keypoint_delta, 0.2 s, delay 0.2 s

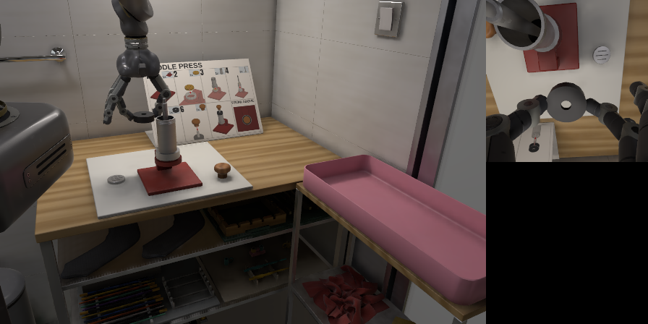R -279 310 1050, 0 100 1, -96 0 -29, 51, tips 0 -39 176, 30 97 175, 0 35 177, -30 97 175. Base. Camera 497, 1 40 92, 100 -2 0

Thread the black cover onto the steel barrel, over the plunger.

R543410457478501511523501486t500520495i500498501m500471491r500499501
